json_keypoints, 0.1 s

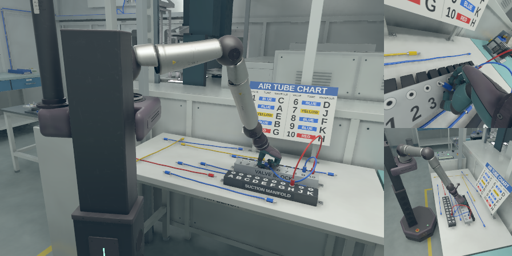R 393 -536 36, 13 5 -99, 36 -93 0, 15, tips 18 26 106, 17 67 107, 6 44 74, -10 41 67, -21 39 59. Base. Camera -753 -289 554, 95 8 -29, 9 -100 2
{"arm": {"points": [378.0, -541.5, 154.4, 386.8, -519.8, 35.5, 399.2, -552.0, 35.6], "thumb": [17.7, 26.1, 106.2], "index": [17.4, 67.5, 107.4], "middle": [5.8, 43.8, 74.5], "ring": [-9.8, 40.5, 66.5], "little": [-21.4, 38.7, 59.5]}, "base": [0.0, 0.0, 0.000]}

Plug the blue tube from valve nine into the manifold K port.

{"arm": {"points": [376.7, -541.8, 154.5, 386.9, -523.4, 35.6, 396.7, -548.9, 35.6], "thumb": [17.7, 31.0, 106.3], "index": [17.4, 62.6, 107.4], "middle": [5.8, 43.9, 74.4], "ring": [-9.8, 40.5, 67.1], "little": [-21.2, 38.7, 59.5]}, "base": [0.1, 0.0, 0.000]}
